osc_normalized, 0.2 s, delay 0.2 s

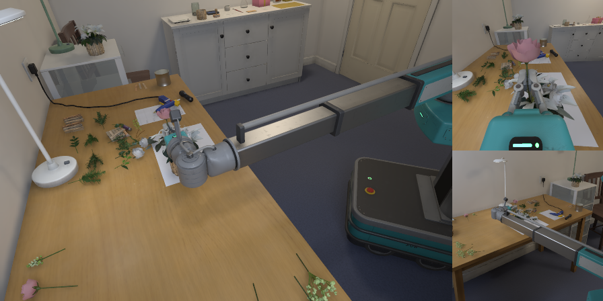R 887 674 172, 74 -67 4, -67 -74 0, 1. Camera 472 1200 576, 33 -72 -61, -93 -37 -6

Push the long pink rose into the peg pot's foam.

[0.000, 0.000, 0.000, 0.000, 0.000, 0.000, 0.24]
